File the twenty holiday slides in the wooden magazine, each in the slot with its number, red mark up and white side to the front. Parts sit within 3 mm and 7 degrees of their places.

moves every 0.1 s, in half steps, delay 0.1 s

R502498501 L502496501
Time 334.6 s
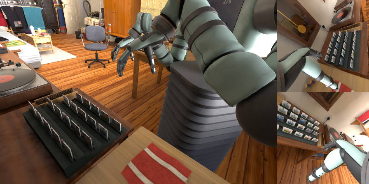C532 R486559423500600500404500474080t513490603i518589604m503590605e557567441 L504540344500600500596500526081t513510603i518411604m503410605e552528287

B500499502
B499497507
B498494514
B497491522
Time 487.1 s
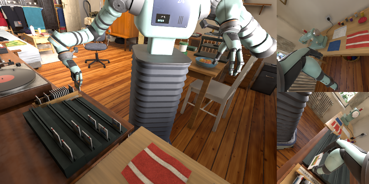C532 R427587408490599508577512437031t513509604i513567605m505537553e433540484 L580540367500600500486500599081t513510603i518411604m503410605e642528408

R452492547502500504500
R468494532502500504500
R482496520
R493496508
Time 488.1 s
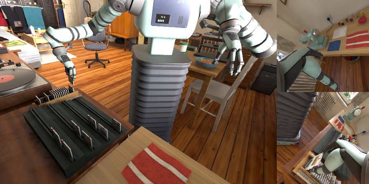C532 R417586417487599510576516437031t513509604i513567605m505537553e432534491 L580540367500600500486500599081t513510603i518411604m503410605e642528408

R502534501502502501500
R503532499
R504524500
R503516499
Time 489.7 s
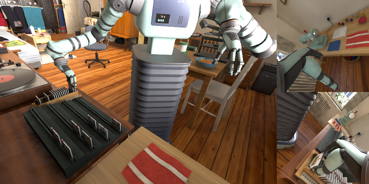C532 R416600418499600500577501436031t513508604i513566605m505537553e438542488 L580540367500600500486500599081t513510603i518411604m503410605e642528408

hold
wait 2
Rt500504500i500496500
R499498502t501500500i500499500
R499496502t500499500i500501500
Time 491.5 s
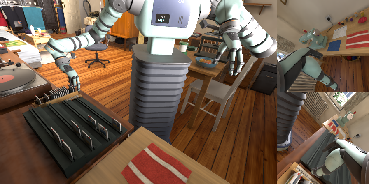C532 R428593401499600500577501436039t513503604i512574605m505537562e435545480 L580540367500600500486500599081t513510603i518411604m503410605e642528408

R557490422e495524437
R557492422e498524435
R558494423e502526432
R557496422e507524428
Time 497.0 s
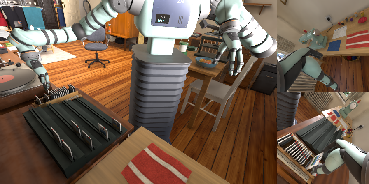C532 R397588393487599510576516438031t513509604i513567605m505538552e420537462 L580540367500600500486500599081t513510603i518411604m503410605e642528408

R503532499
R502524501
R502514501
R504506500
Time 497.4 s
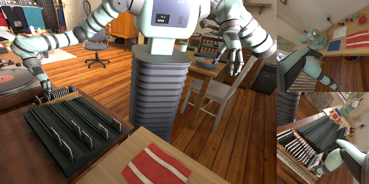C532 R397594392488599510576516438031t513509604i513567605m505538552e422540461 L580540367500600500486500599081t513510603i518411604m503410605e642528408

R504504500
R504502500500502500500
R503502499498502496500
R502502501494500494500
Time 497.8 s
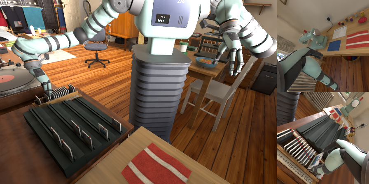C532 R397595392488599510576516437031t513509604i513567605m505538552e422541460 L580540367500600500486500599081t513510603i518411604m503410605e642528408

R498502503492500491500
R496502507491500488500
R496508507490500490500
R496512507492500493500
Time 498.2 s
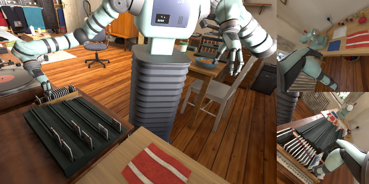C532 R397597393496600504577506436031t513509604i513567605m505538552e423542459 L580540367500600500486500599081t513510603i518411604m503410605e642528408

R497516505496500495500
R497516505498500496500
R500508504
hold
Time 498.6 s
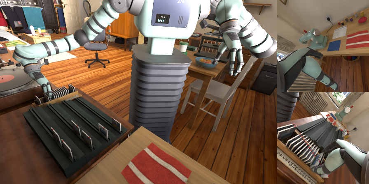C532 R396601393500600501577501436031t513509604i513567605m505538552e424544458 L580540367500600500486500599081t513510603i518411604m503410605e642528408

hold
R502498501t501507500i500494500
Rt500502500i500498500
Rt500499500i500501500
R501494503t500498500i500501500
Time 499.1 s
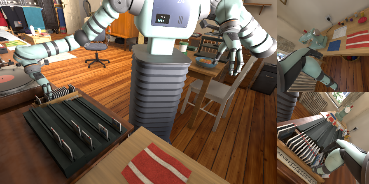C532 R396601393500600501577501436031t513509604i513567606m505538552e424544458 L580540367500600500486500599081t513510603i518411604m503410605e642528408

R501488503t500498500i500502500
R502482501t500497500i500502500
R502474501t500495500i500506500m500500502
R504468500t500497500m500499505
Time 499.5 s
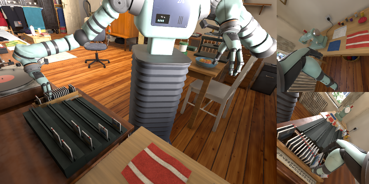C532 R396599393499600501577501436035t513506604i513569605m505538552e424543458 L580540367500600500486500599081t513510603i518411604m503410605e642528408

R520474486e502502501
R538480466m500500505
R554480450m500500505
R564480440m500500505
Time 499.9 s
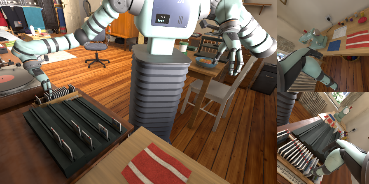C532 R400594389499600501577501436040t513503604i513574605m505537557e424543459 L580540367500600500486500599081t513510603i518411604m503410605e642528408

R568482438
R568482438
R568484438e513518461
R568486438
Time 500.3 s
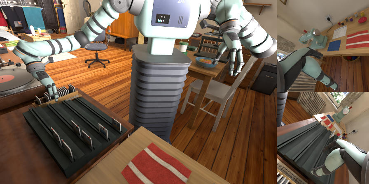C532 R416591374499600501577502436040t513503604i513575605m505537562e426546451 L580540367500600500486500599081t513510603i518411604m503410605e642528408

R571488437
R571490437497498498500
R571492437
R568494438
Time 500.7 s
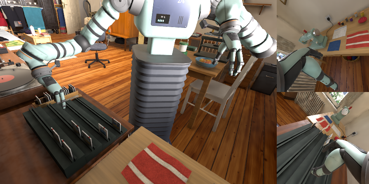C532 R432589359500600500578500437040t513503604i513575605m505537562e429549440 L580540367500600500486500599081t513510603i518411604m503410605e642528408

R567496439e528514443
R564496440e531514442
R557496450e526510450
R545498461
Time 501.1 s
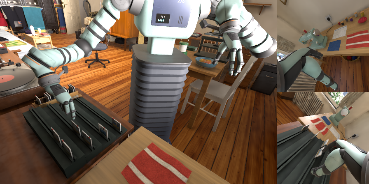C532 R445589347500600500578500437040t513503604i513575605m505537562e433551431 L580540367500600500486500599081t513510603i518411604m503410605e642528408

R530498476
R517498487
R507498495
hold
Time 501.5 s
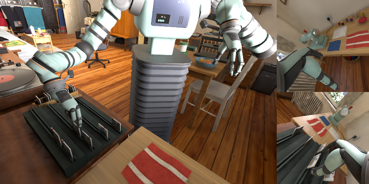C532 R452589340500600500578500437040t513503604i513575605m505537562e437552425 L580540367500600500486500599081t513510603i518411604m503410605e642528408

hold
hold
hold
R502510501t500505500i500496500
R502522501
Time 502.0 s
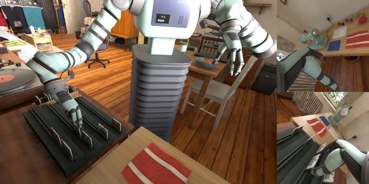C532 R452590340500600500578500437040t513503604i513575605m505537562e437552424 L580540367500600500486500599081t513510603i518411604m503410605e642528408

R502518501i500496500
R502512501t500504500i500496500
Rt500504500i500495500
Rt500504500
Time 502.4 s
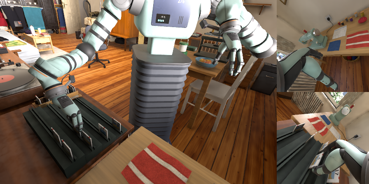C532 R452594340500600500578500437032t513508604i513570605m505537562e439554424 L580540367500600500486500599081t513510603i518411604m503410605e642528408

Rt500501500i500499500
R501498503t500505500i500495500m500500499
Rt500508499i501492499m500500497
R501494503
R502488501t500509499i501491499m500500497
R502482501m500500497
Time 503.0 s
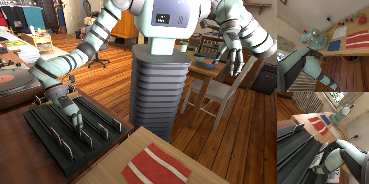C532 R452594340500600500578500437030t513510604i513568605m505537559e439554424 L580540367500600500486500599081t513510603i518411604m503410605e642528408

R501470503
R499462506m500500497
R488472525502498501500
R474486550e482498540
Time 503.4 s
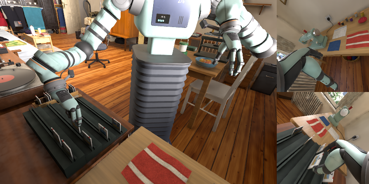C532 R452588341500600500578500437030t513510604i513568605m505537556e436552425 L580540367500600500486500599081t513510603i518411604m503410605e642528408

R464490571503500502500t501509500m500500498e479498561
R458492584504502505500e474492573
R454492589504500505500e474488577
R454492589504500505500m500501498e478484578
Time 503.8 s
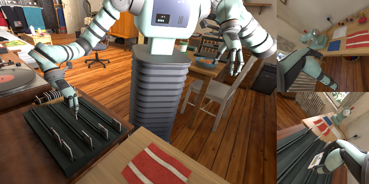C532 R443587357497600502577504437030t513510605i513568605m505537554e431551438 L580540367500600500486500599081t513510603i518411604m503410605e642528408

R454494589504500505500e482482580
R454494589504500505500e486478577
R455496590505500503500e491478576
R455496590505500503500e497476574
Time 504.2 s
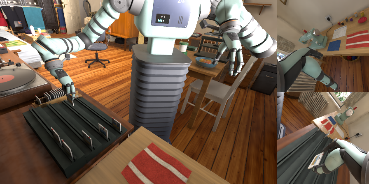C532 R431586379493600505577508437030t513510605i513568605m505538553e427546460 L580540367500600500486500599081t513510603i518411604m503410605e642528408

R454496589504500505500e500476572
R454496589504500505500e504476569
R455498587504500505500e507476564
R457498583504500505500e510476559
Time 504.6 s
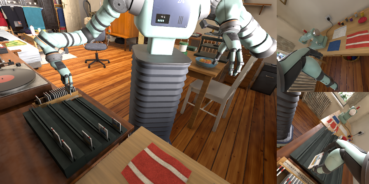C532 R421586396491599507577512437030t513510605i513568605m505538552e427542472 L580540367500600500486500599081t513510603i518411604m503410605e642529408

R465498572e510478547
R472498557503500502500e508484535
R481498537503500502500
R490498522502500504500
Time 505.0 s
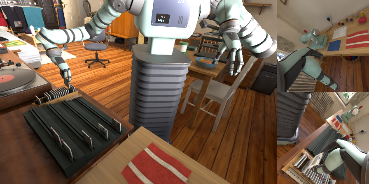C532 R413586411489599509577515437030t513510605i513568605m505538552e430537484 L580540367500600500486500599081t513510603i518411604m503410605e642528408

R497496510
R500496504
hold
hold
